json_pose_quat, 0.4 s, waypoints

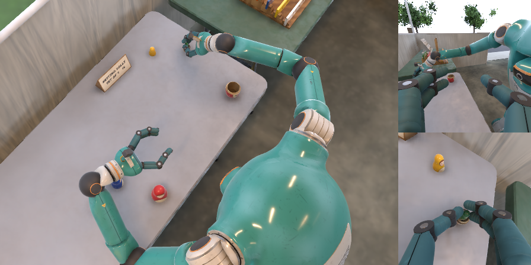R 666 -402 792, 73 1 -69, 38 -84 39, 4, tips 0 -11 145, 12 7 145, -12 14 147. L 398 58 1032, -25 -97 -7, -97 25 -6, 54, tips 0 36 145, 12 -35 146, -12 -35 146. Base. Camera 58 426 2245, 21 -35 -91, -78 -63 7
{"right": {"position": [0.666, -0.402, 0.792], "rotation": [0.106, 0.880, 0.262, 0.380], "gripper": 0.004, "thumb": [0.000, -0.011, 0.145], "index": [0.012, 0.007, 0.145], "middle": [-0.012, 0.014, 0.147]}, "left": {"position": [0.398, 0.058, 1.032], "rotation": [0.525, 0.429, -0.592, 0.435], "gripper": 0.054, "thumb": [0.000, 0.036, 0.145], "index": [0.012, -0.035, 0.146], "middle": [-0.012, -0.035, 0.146]}, "base": [0.000, 0.000, 0.000]}

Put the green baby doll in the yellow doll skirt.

{"right": {"position": [0.666, -0.402, 0.791], "gripper": 0.000, "thumb": [0.000, -0.009, 0.144], "middle": [-0.012, 0.011, 0.146]}, "left": {"position": [0.398, 0.063, 1.032], "rotation": [0.519, 0.436, -0.590, 0.437], "index": [0.012, -0.035, 0.147], "middle": [-0.012, -0.035, 0.147]}}
